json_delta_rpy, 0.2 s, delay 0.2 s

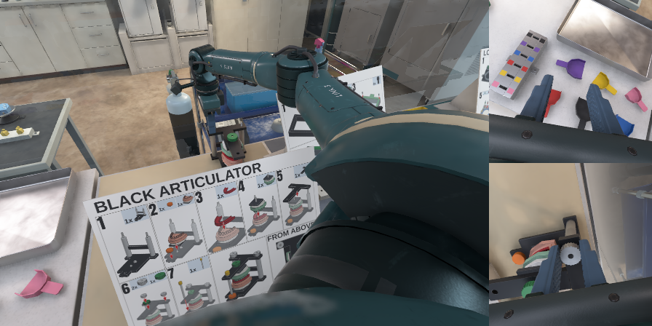R 576 -463 987, 0 1 -100, 86 -51 0, 24. L 542 388 1139, 68 -19 -71, -26 -97 0, 43. Base. Head -49 43. Camera 84 -62 1419, 48 -55 -69, -75 -66 0

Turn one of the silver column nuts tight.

{"right": {"position": {"x": -0.1, "y": 0.0, "z": -0.8}, "rotation": {"roll": -0.1, "pitch": 0.4, "yaw": -23.9}, "grip": 0.17}}
